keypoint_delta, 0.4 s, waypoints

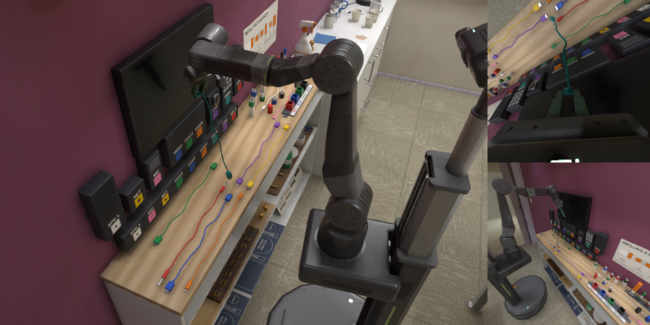R -147 687 1102, -27 91 32, -76 0 -65, 19. Base. Camera 1113, 0 67 74, 100 0 0

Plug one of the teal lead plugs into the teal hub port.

R492485418516500498538500533 B500500500
